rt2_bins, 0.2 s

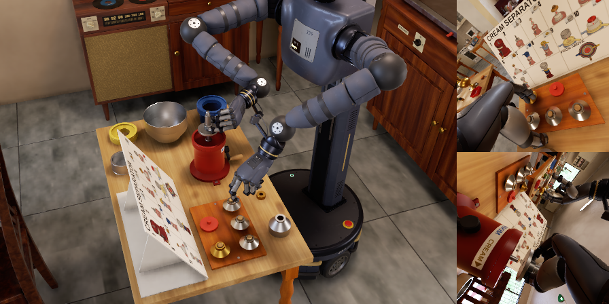R 525 23 191, 88 -41 -22, 43 90 2, 9, tips 16 30 124, 16 65 125, 6 45 62, -10 42 56, -22 42 51. L 579 302 152, 0 0 -100, -100 0 0, 70, tips 15 -4 125, 24 -89 126, 6 -89 125, -10 -40 66, -22 -39 60. Base. Camera 1229 1145 1228, -43 -62 -66, -82 57 0

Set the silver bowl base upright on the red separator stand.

0 127 128 126 128 128 128 255 128 128 128 128 128 128 128 128 128 128 128 128 128 128 128 128 128 128 128 128 128 69 128 128 128 128 128 128 128 128 128 128 128 128 128 128 128 128 128 128
